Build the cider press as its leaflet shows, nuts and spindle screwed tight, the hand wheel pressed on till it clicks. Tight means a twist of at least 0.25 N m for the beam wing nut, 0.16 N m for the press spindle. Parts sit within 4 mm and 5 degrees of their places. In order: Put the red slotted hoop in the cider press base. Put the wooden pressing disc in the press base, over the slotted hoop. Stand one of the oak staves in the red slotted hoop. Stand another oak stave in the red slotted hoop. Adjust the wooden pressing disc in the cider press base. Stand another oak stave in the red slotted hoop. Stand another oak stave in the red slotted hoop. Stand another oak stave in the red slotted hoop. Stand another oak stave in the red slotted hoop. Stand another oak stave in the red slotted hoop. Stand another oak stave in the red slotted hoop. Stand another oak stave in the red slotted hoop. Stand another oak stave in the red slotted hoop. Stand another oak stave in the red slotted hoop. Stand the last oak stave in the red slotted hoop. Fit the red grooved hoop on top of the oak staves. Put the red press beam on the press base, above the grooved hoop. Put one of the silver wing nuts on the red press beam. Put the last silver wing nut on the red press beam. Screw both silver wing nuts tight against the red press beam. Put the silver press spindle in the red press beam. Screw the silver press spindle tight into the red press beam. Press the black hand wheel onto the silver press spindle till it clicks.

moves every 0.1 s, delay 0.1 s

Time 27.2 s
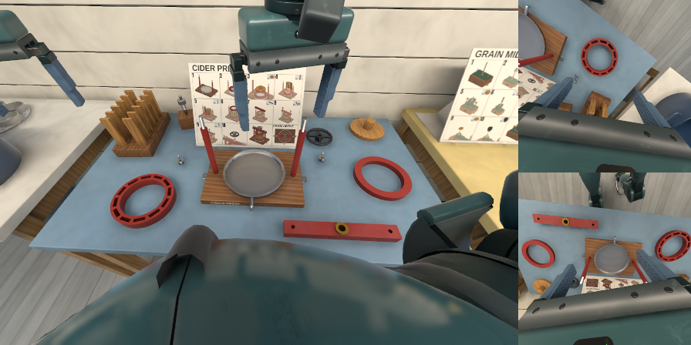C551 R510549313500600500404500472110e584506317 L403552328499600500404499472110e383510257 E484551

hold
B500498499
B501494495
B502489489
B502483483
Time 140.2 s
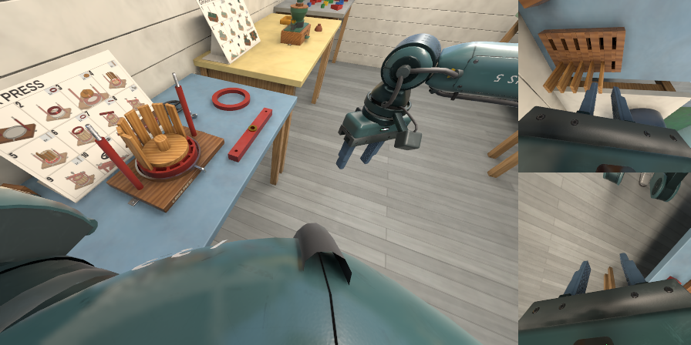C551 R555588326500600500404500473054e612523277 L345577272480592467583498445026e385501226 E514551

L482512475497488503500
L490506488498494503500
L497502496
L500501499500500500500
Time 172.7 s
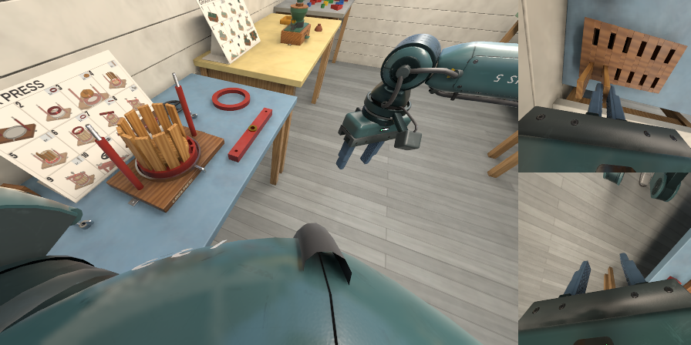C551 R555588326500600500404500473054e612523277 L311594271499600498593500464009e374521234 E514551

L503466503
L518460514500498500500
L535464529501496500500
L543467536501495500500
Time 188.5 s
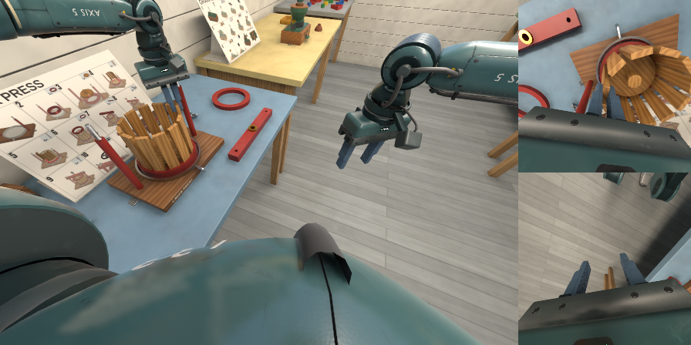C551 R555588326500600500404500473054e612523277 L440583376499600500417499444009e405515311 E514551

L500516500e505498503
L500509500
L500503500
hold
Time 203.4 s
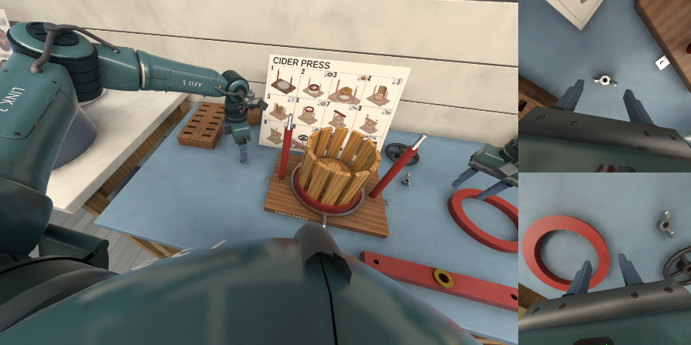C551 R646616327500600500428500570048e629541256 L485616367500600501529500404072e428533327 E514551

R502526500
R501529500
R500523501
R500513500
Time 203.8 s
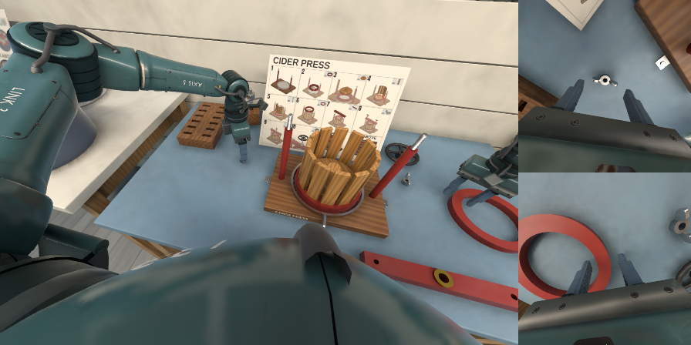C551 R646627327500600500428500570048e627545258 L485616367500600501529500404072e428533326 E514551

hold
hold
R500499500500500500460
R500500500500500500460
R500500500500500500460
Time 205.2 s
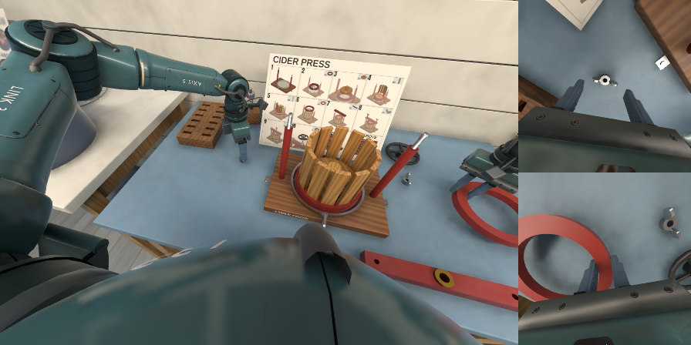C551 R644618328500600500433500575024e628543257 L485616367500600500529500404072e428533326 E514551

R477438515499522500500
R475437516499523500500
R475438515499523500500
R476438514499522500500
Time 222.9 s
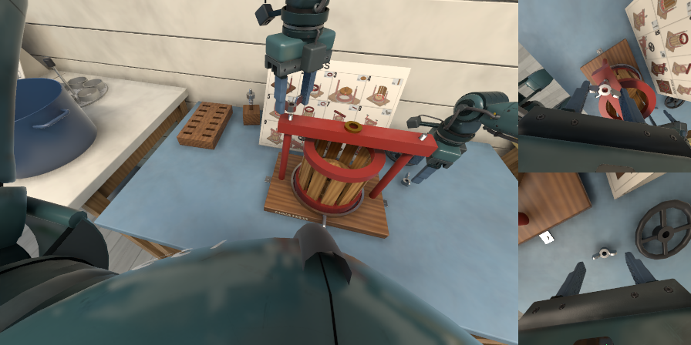C551 R618616344501600500541500591072e620542270 L518560343501600500586499551053e449496315 E514551

L501510501
L501511501
L500509500500503500500
L500505499500522500500
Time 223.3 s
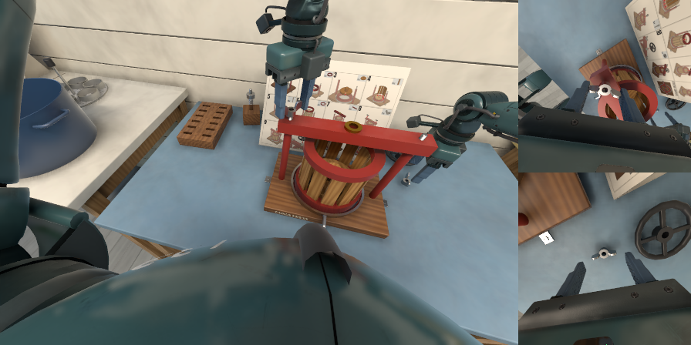C551 R618616344500600500541500591072e620542271 L518564344501600500586499551053e449497316 E514551

R500502500 L500502500500543500500
R500513499 L499500500500553500500
R501524498 L499500500500554500500
R501527499 L500500501499554500500e498511506
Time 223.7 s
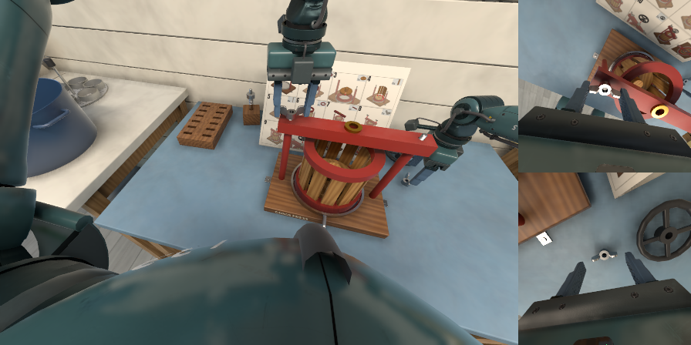C551 R618620343500600500541500591072e619543271 L518565343500600500600500491053e448501318 E514551

R501522500500500500460 L500500501499550500500
R500513500500500500460 L500500501500532500500
R500504500500500500460
R500500500500500500460 L501500500
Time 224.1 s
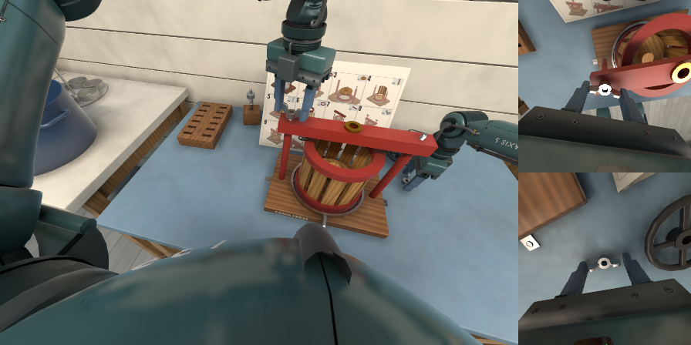C551 R618628343500600500541500591059e618548272 L518565344499600499578500437053e447505321 E514551

R500500500500500500460
R500500500500500500490
R500500500500500500490
R500500500500500500490
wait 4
R499483498500499500500
R496464496500498500500e508477492
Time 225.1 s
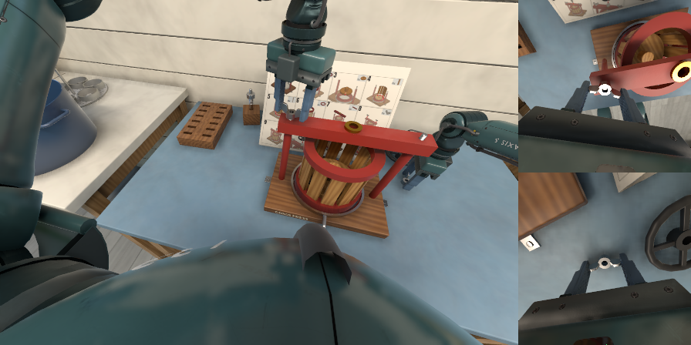C551 R618628343500600500541500591053e618548272 L518565344499600499578500437053e447505321 E514551

R490449491500495501500
R484443485500491501500
R482439482500490500500
R481439482499490500500
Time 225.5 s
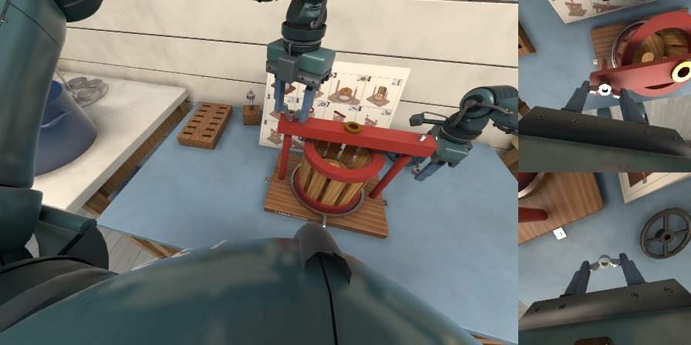C551 R614608339500600501534499594053e623537266 L518565344499600499578500437053e447505321 E514551

R481438482499490500500
R481438482499490500500
R479439482499489500500e500477490
R475442484499489500500e497476493
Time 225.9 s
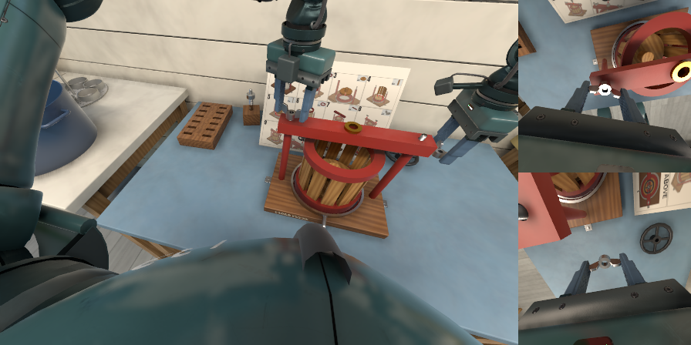C551 R606581332501600501520499598053e626527258 L518565344499600499578500437053e447505321 E514551

R464451488499489500500e492478503
R455464494499489500500e488481511
R460484499499491500500
R472500502500494501500
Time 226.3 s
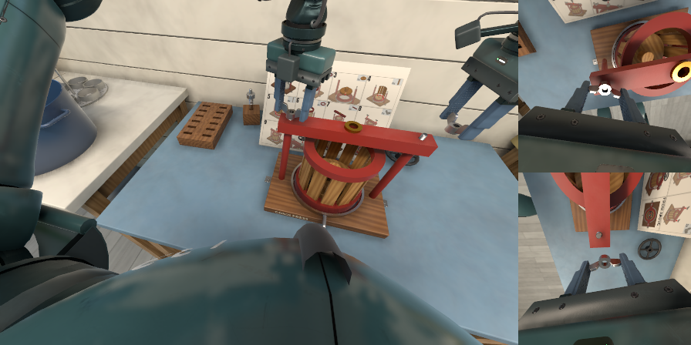C551 R591560326501600500504500600053e623517259 L518565344499600499578500437053e447505321 E514551

R485505503
R494503502
hold
R500500500
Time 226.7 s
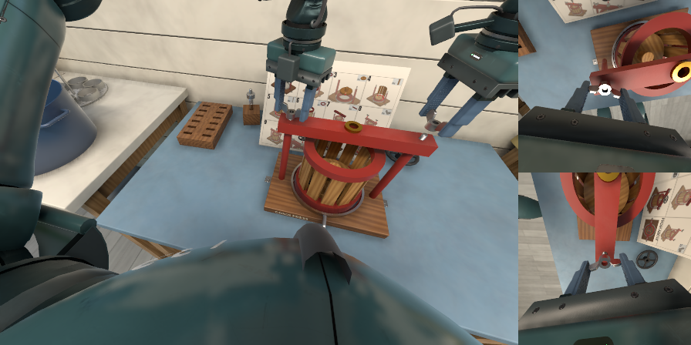C551 R583560327501600500498500600053e621516262 L518565344499600499578500437053e447505321 E514551

hold
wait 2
R500506500
R500512499
R500513499
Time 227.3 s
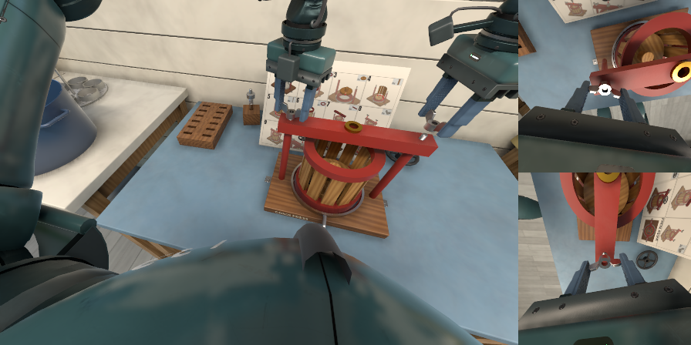C551 R583561327501600500498500600053e621517262 L518565344499600499578500437053e447505321 E514551

R501509500500504500500
R501505500500523500500
R500503500500543500500
R499501499500552500500e499494498
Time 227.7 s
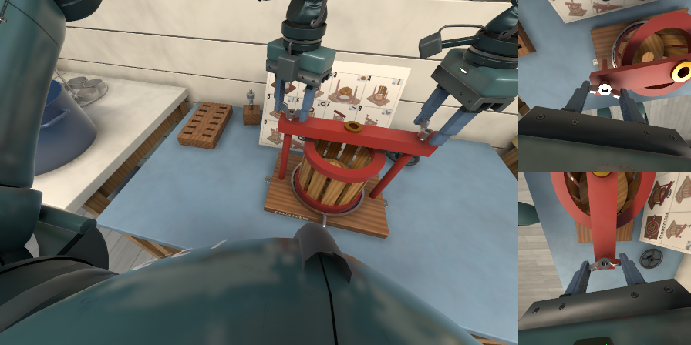C551 R583565327500600500513500599053e622518262 L518565344499600499578500437053e447505321 E514551

R499501499500553500500
R499501499500554500500
R499501500500550500500e498492498
R499501500500531500500
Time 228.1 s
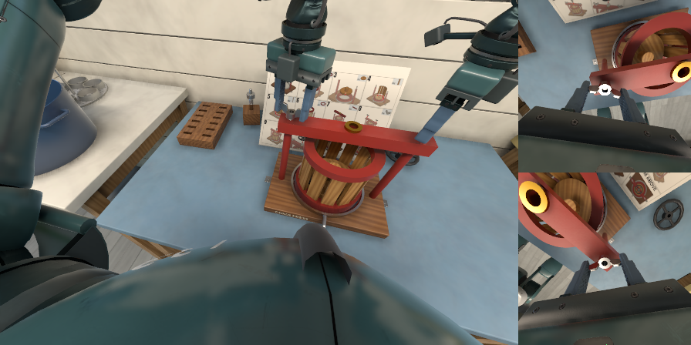C551 R583565327501600500580499560053e621516261 L518565344499600499578500437053e447505321 E514551

R499501499500511500500
hold
hold
R498501499500500500511 L501500500500500499511
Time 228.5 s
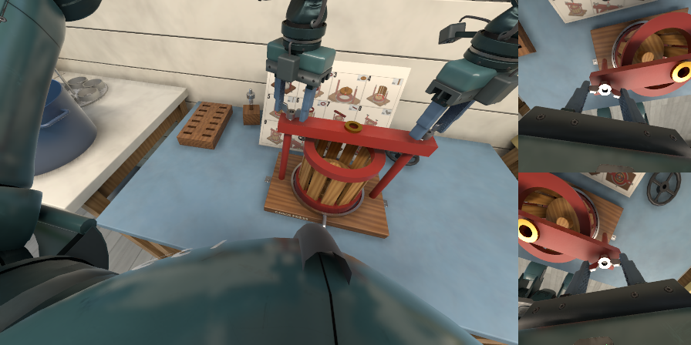C551 R583566327501600500593499536053e621515261 L518565343499600499578500437053e447505321 E514551

hold
L500501500500500500500
hold
R500499503 L498499499
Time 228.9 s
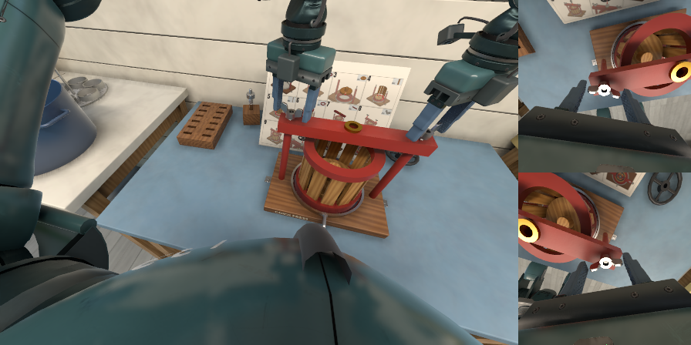C551 R583566326501600500594499535064e621515261 L518565344500600499578499437064e447505321 E514551

R498495513 L490495491
R498492524 L481492487
R513494526 L470494499
R531498521 L466498517
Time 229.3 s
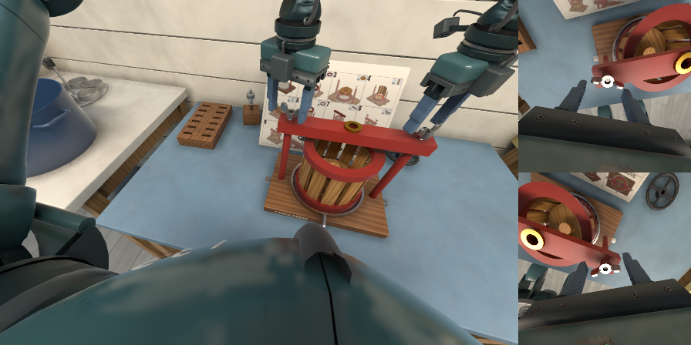C551 R582564332501600500594499535064e618514265 L514563340500600499578500437064e442504320 E514551

R539500506 L476501530
R536500490 L491501535e504505503
R523500475 L510500532
R507500466 L526500523
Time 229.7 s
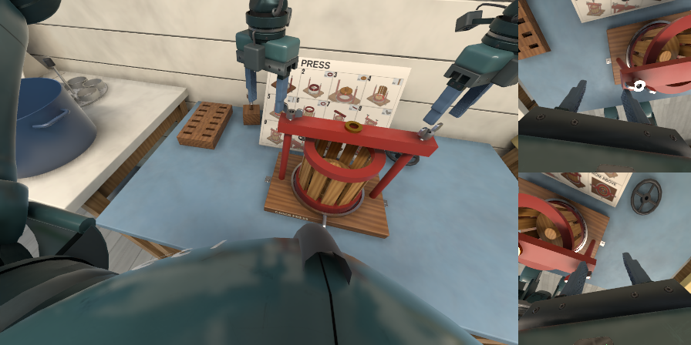C551 R597563335501600500593499535064e620516263 L504563351500600499578499437064e436506320 E514551

R489501469 L534500505
R473501479 L533500486
R465500497 L520500471
R467500514e484489523 L504500464
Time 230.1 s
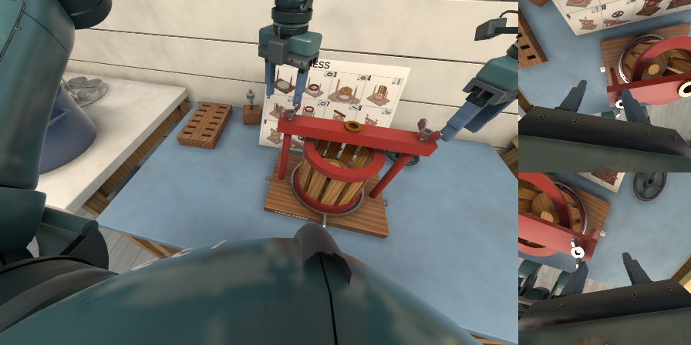C551 R593564323501600501594499535064e625517255 L516563354499600499578500437064e449507322 E514551

R481500529e481492528 L484500469
R498499535 L469500481
R517500528 L466500502
R531501516 L470500520
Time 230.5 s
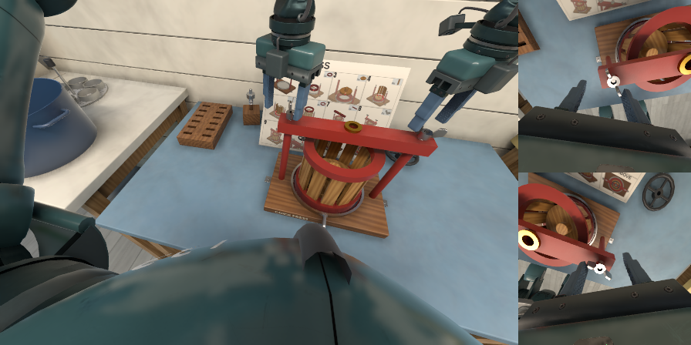C551 R585564333501600500593499536064e618514265 L511563342500600500578500437064e440504320 E514551

R535501496 L486501532
R530501479 L504501536
R513500468 L523500526
R495500466 L533500512
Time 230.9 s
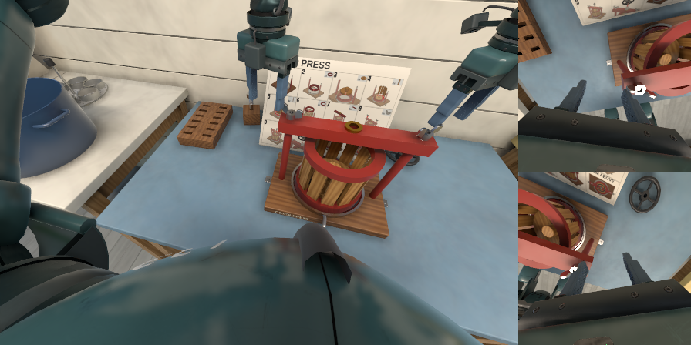C551 R598564333501600500594499535064e622516261 L505563353500600498578499437064e438507321 E514551

R477500475 L533500492e529496499
R466501490 L525500476
R466500510e487491519 L508500466
R475500526e481491528 L490500465
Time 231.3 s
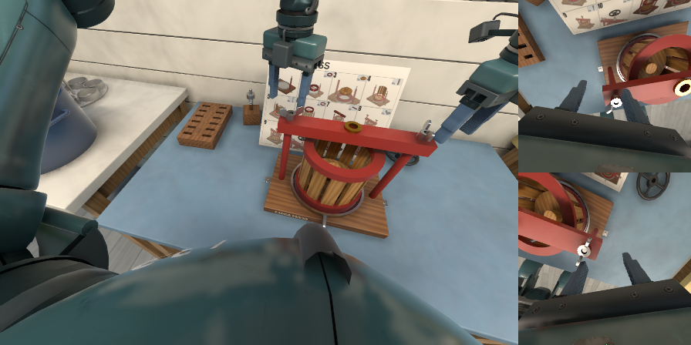C551 R590564323501600501594499535064e624517256 L517563352499600499578500437064e449507321 E514551

R494500534 L473500479
R512500532 L465500495
R529500519 L469501515
R536500503 L480501529
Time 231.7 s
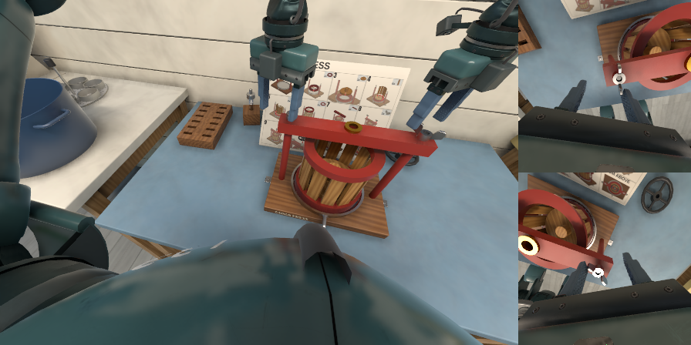C551 R587564335501600500593499536064e617515266 L509563343500600500578499437064e437504319 E514551

R531501484 L499501535
R519501470 L517500532
R500501466 L530500516
R482501470 L535500498
